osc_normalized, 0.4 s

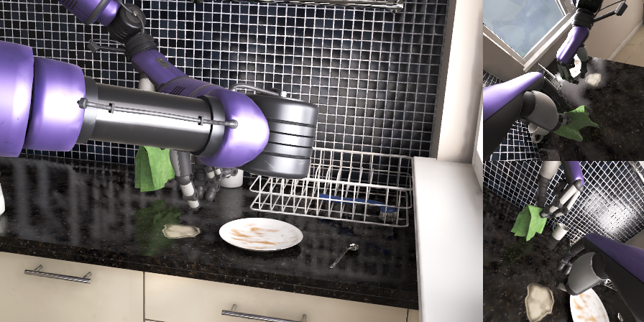R 738 202 76, 18 12 -98, 82 53 22, 22, tips 26 58 218, 41 106 219, 11 106 219, -17 70 116, -38 68 104. L 746 427 170, -1 0 -100, -47 88 1, 0, tips 26 -65 218, 42 -90 220, 10 -93 219, -18 -75 98, -39 -74 89. Camera -12 -1170 614, 52 81 -27, 85 -53 4

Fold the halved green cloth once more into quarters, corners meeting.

[0.000, 0.000, 0.000, 0.000, 0.000, 0.000, 0.73, 0.000, 0.000, 0.000, 0.000, 0.000, 0.000, 0.000, 0.000, 0.000, 0.000, 0.000, 0.000, 0.000, 0.000, 0.000, 0.000, 0.000, 0.000, 0.000, 0.000, 0.000, 1.00, 0.000, 0.000, 0.000, 0.000, 0.000, 0.000, 0.000, 0.000, 0.000, 0.000, 0.000, 0.000, 0.000, 0.000, 0.000]
